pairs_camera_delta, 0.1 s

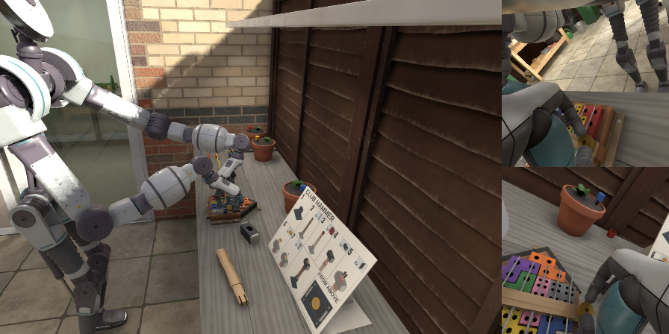R -97 190 1347, -2 89 45, 99 7 -9, 8, tips 24 38 133, 26 77 135, 9 55 81. L -125 117 1503, 0 91 42, 57 -35 74, 8, tips 24 -38 132, 26 -77 135, 9 -55 82. Base. Camera 1571, 2 -91 -42

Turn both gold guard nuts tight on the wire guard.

R: position x=+1 y=+1 z=+0 rotation rx=-0.6 ry=-16.9 rz=-8.7 grip=+2 thumb thumb_x=+1 thumb_y=-2 thumb_z=+0 index index_x=+0 index_y=+0 index_z=+0 middle middle_x=+0 middle_y=+0 middle_z=+0 | L: position x=+1 y=+0 z=+2 rotation rx=+0.7 ry=-17.5 rz=-7.5 grip=+2 thumb thumb_x=+0 thumb_y=+2 thumb_z=+0 index index_x=+0 index_y=-1 index_z=+0 middle middle_x=+0 middle_y=+0 middle_z=+0 | base forward=+0 left=+0 turn_left=+0.0
